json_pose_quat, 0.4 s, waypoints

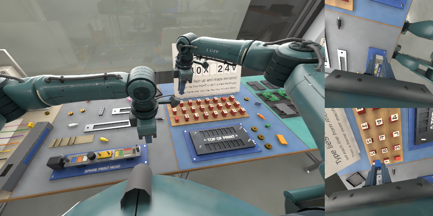R 583 -168 934, 0 0 -100, -100 -1 0, 14. L 348 2 934, 0 1 -100, -100 0 0, 19. Base. Head -8 45. Camera 109 -11 1303, 70 -10 -71, -14 -99 0
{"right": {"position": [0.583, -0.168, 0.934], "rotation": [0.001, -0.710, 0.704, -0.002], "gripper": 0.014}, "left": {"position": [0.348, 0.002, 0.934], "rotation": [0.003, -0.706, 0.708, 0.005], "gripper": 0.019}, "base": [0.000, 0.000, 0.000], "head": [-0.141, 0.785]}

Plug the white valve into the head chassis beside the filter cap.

{"right": {"position": [0.584, -0.168, 0.934], "rotation": [0.001, -0.710, 0.704, -0.001], "gripper": 0.000}, "left": {"position": [0.349, 0.002, 0.934], "gripper": 0.000}, "base": [0.000, 0.057, -0.002]}
